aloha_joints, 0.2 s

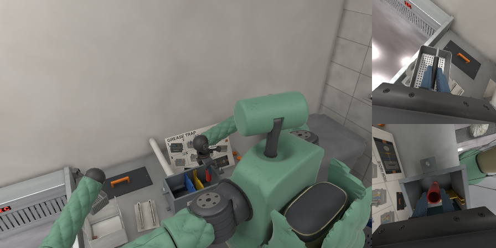R joints 76 45 -96 130 75 -95 12, 528 -139 196, -6 -18 -98, -96 27 1, 30. L joints 74 83 -79 128 52 -65 -114, 687 469 345, 62 8 -78, 20 -98 5, 12. Torso joints 833. Base. Camera -332 631 1304, 66 -49 -56, -63 -78 -6
[1.284, 1.449, -1.373, 2.237, 0.907, -1.141, -1.995, 0.11, 1.330, 0.784, -1.668, 2.274, 1.306, -1.659, 0.214, 0.27, 0.833, 0.000, 0.000, 0.000]

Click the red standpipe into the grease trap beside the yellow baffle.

[1.285, 1.450, -1.373, 2.241, 0.904, -1.142, -1.993, 0.00, 1.291, 0.779, -1.708, 2.250, 1.239, -1.616, 0.209, 0.00, 0.834, 0.000, 0.000, 0.000]
